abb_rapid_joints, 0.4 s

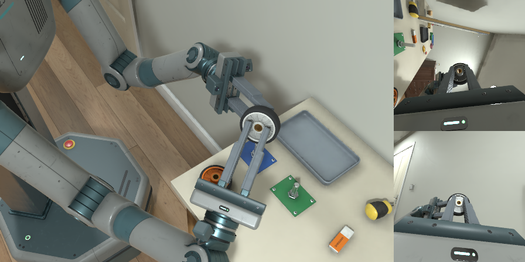R joints 26 0 24 92 109 -87 118, 636 -168 1017, 23 85 47, 97 -26 -1, 23. L joints 18 -5 -20 110 58 -36 -116, 647 -118 999, 59 -77 24, 10 36 93, 32. Torso joints 639. Camera 614 -619 1619, -12 58 -81, 98 18 -1
T_ROB_R: MoveAbsJ [26.2,-0.1,23.7,91.7,108.6,-87.4,117.8], vmax, fine, tool0;
T_ROB_R: g_MoveTo 23.3;
T_ROB_L: MoveAbsJ [17.6,-5.3,-20.5,109.8,58.4,-36.5,-115.6], vmax, fine, tool0;
T_ROB_L: g_MoveTo 32.1;
Set_torso [638.7];

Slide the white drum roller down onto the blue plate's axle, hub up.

T_ROB_R: g_MoveTo 0.2;
T_ROB_L: MoveAbsJ [17.8,-5.6,-20.6,109.6,58.0,-36.4,-115.5], vmax, fine, tool0;
